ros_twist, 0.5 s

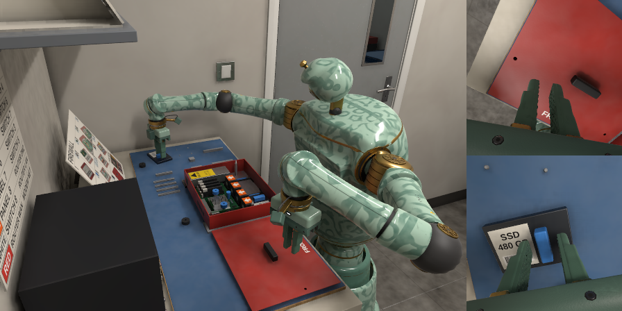R 604 -461 40, 0 0 -100, -28 96 0, 32. L 425 302 128, -1 0 -100, 34 -94 -1, 14. Base. Camera 787 850 703, -32 -83 -46, -93 36 1

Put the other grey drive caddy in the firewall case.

right_twist: {linear: {x: 0.001, y: 0.001, z: -0.005}, angular: {x: 0.00, y: 0.00, z: 0.00}}
right_gripper: {position: 0.000}
left_twist: {linear: {x: 0.000, y: 0.000, z: 0.000}, angular: {x: 0.00, y: 0.00, z: 0.00}}
left_gripper: {position: 0.014}
cmd_vel: {linear: {x: 0.000, y: 0.000}, angular: {z: 0.000}}
